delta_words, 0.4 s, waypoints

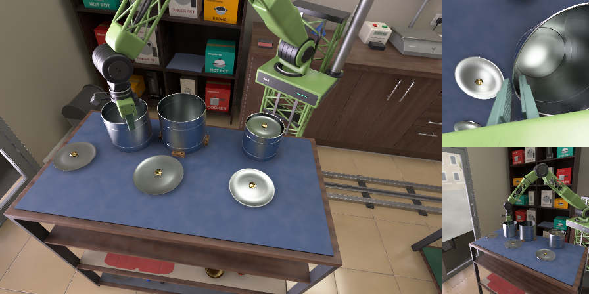R -286 575 624, 0 100 0, -48 0 88, 16. Base. Camera 1610, 4 72 69, 100 -6 0

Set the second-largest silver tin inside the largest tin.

R left 1 down 11 near 1 tipaway 0 B500500500
